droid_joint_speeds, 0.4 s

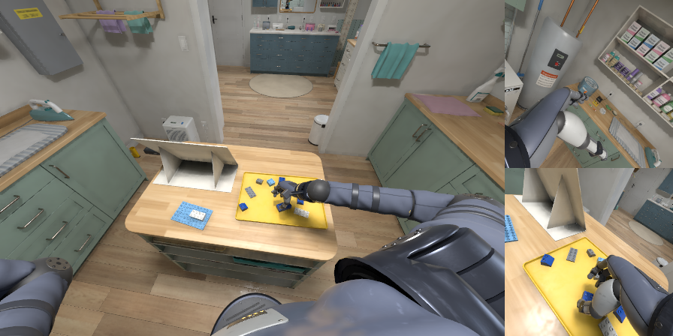R joints 6 70 -40 121 26 -41 71, 431 -276 92, 3 29 -96, 100 -9 0, 29, tips 15 16 124, 15 77 125, 6 43 74, -10 40 66, -21 39 59. L joints 53 16 32 133 -31 -102 64, 414 560 570, 89 35 -29, 38 -93 4, 96, tips 15 12 123, 21 -106 124, 4 -106 125, -13 -107 122, -28 -104 102. Torso joints 864. Base. Head -23 47. Camera 123 -31 705, 63 -26 -74, -38 -92 0

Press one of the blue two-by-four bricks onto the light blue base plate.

[-0.09, 0.19, -0.06, -0.18, 0.12, 0.40, -0.17, 0.69, 0.000, 0.000, 0.000, 0.000, 0.000, 0.000, 0.000, 0.000, 0.000, 0.000, 0.000, 0.000, 0.000, 0.000, 0.000, 0.00, 0.00, 0.00, 0.00, 0.00, 0.00, 0.00, 0.00, 0.000, 0.000, 0.000, 0.000, 0.000, 0.000, 0.000, 0.000, 0.000, 0.000, 0.000, 0.000, 0.000, 0.000, 0.000, 0.000, 0.000, 0.000, 0.000, 0.00, 0.00]
